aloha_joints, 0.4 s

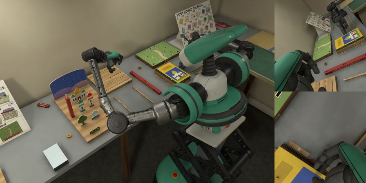R joints 64 78 -40 125 99 -91 134, 437 -219 50, 0 79 -62, -1 -62 -79, 14, tips 15 32 124, 24 61 125, 7 61 126, -10 41 65, -22 39 58. L joints 80 64 -20 94 121 -99 -37, 481 287 261, 6 -26 -96, -23 94 -26, 17, tips 17 -24 106, 17 -69 108, 7 -43 74, -10 -40 66, -21 -39 59. Torso joints 127. Base. Camera -327 832 992, 56 -47 -68, -65 -76 0
[1.396, 1.115, -0.346, 1.633, 2.108, -1.726, -0.651, 0.18, 0.017, -0.024, 0.106, 0.017, -0.069, 0.108, 0.007, -0.043, 0.074, -0.010, -0.040, 0.066, -0.021, -0.039, 0.059, 1.114, 1.367, -0.700, 2.175, 1.725, -1.582, 2.342, 0.15, 0.015, 0.032, 0.124, 0.024, 0.061, 0.125, 0.007, 0.061, 0.126, -0.010, 0.041, 0.065, -0.022, 0.039, 0.058, 0.127, 0.000, 0.000, 0.000]

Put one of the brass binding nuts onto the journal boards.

[1.396, 1.115, -0.346, 1.632, 2.107, -1.726, -0.651, 0.18, 0.017, -0.024, 0.107, 0.017, -0.070, 0.108, 0.007, -0.043, 0.073, -0.010, -0.040, 0.066, -0.022, -0.039, 0.058, 1.206, 1.364, -0.640, 2.134, 1.776, -1.740, 2.338, 0.15, 0.015, 0.032, 0.124, 0.024, 0.061, 0.125, 0.007, 0.061, 0.125, -0.010, 0.041, 0.066, -0.022, 0.039, 0.059, 0.127, 0.000, 0.000, 0.000]
